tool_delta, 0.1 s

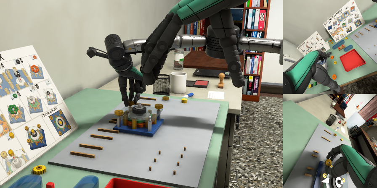R -37 330 1040, 1 100 0, 50 0 87, 24, tips 14 27 124, 24 66 125, 5 66 125, -9 40 60, -21 39 55. L 73 102 434, 0 100 0, 98 0 -22, 96, tips 15 12 123, 21 -106 124, 4 -106 125, -13 -107 122, -28 -104 102. Base. Camera 408, 0 28 96, 100 -1 0

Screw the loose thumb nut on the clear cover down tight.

R500501500500500454504t500498500i500503500m500502500r500500500l500500500 L500500500 B500500500
